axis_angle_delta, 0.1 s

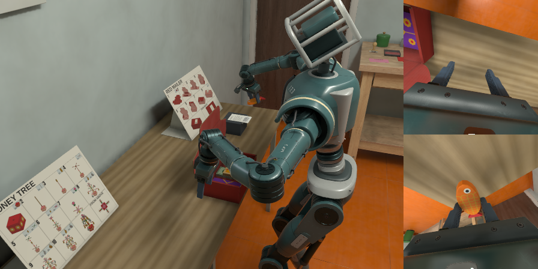R 426 -617 883, -18 -37 -91, 88 -47 1, 45. L 348 340 963, 14 0 -99, 0 100 0, 73. Base. Camera -60 1284 1763, 35 -80 -49, -92 -38 -3

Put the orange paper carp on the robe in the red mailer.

right position: 0.0 0.0 3.0; rotation: 0.07 0.93 -0.36 0.3; gripper: 4.0
left position: 0.0 0.0 0.0
base: 0.0 0.0 0.0
